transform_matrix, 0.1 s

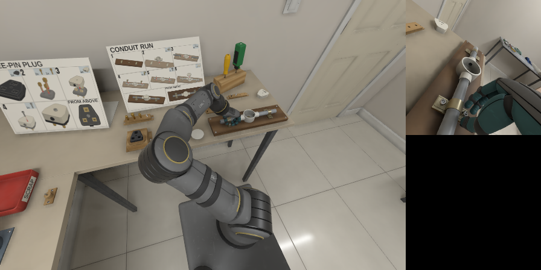R 437 -109 40, 10 -2 -100, -27 -96 -1, 13, tips 12 27 104, 20 53 105, 6 52 105. Base. Head -16 53. Camera 11 139 577, 58 -16 -80, -27 -96 0
matrix: 0.959 -0.268 0.097 0.437 -0.268 -0.963 -0.015 -0.109 0.097 -0.011 -0.995 0.040; gripper: 0.013; thumb: 0.012 0.027 0.104; index: 0.020 0.053 0.105; middle: 0.006 0.052 0.105
base: 0.000 0.000 0.000
head: -0.272 0.923

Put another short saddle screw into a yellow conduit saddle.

matrix: 0.959 -0.268 0.097 0.436 -0.268 -0.963 -0.015 -0.109 0.097 -0.011 -0.995 0.046; gripper: 0.014; index: 0.020 0.052 0.105; middle: 0.006 0.053 0.105
head: -0.274 0.923
